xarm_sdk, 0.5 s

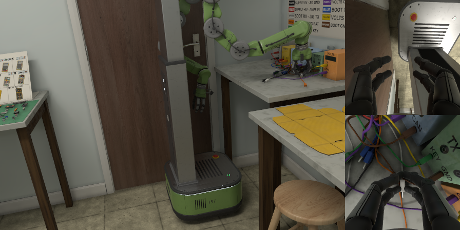R 535 -249 877, 22 30 -93, 87 -50 5, 0, tips 18 -3 146, 18 6 148, -18 11 146, -18 -11 146. L 56 192 600, -25 0 -97, 0 -100 0, 50, tips 18 33 146, 18 -33 146, -18 -33 146, -18 33 146. Base. Camera -407 -1714 1305, 14 93 -35, 98 -19 -10
right.set_servo_cartesian([535.0, -248.8, 877.2, 177.1, -21.6, 61.3])
right.set_gripper_position(0)
right.move_thumb(18.3, -2.7, 146.3)
right.move_index(18.4, 6.3, 147.7)
right.move_middle(-18.4, 10.6, 146.0)
right.move_ring(-18.4, -10.5, 145.8)
left.set_servo_cartesian([56.1, 191.7, 599.9, -179.9, 14.4, 0.1])
left.set_gripper_position(337)
left.move_thumb(18.4, 33.1, 146.4)
left.move_index(18.4, -32.9, 146.4)
left.move_middle(-18.4, -32.9, 146.4)
left.move_ring(-18.4, 32.9, 146.4)
base.move(0.0, 0.0, 0.0)

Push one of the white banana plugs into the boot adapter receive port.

right.set_servo_cartesian([481.4, -252.3, 880.9, 179.2, -18.2, 50.7])
right.move_thumb(18.3, 25.6, 126.5)
right.move_index(18.4, -36.6, 114.9)
right.move_middle(-18.4, -29.5, 118.3)
right.move_ring(-18.4, 29.2, 119.1)
left.set_servo_cartesian([55.9, 191.6, 600.0, -180.0, 14.4, 0.1])
left.set_gripper_position(339)
left.move_thumb(18.4, 32.9, 146.3)
left.move_index(18.4, -32.6, 147.0)
left.move_middle(-18.4, -32.6, 147.0)
left.move_ring(-18.4, 32.6, 147.0)
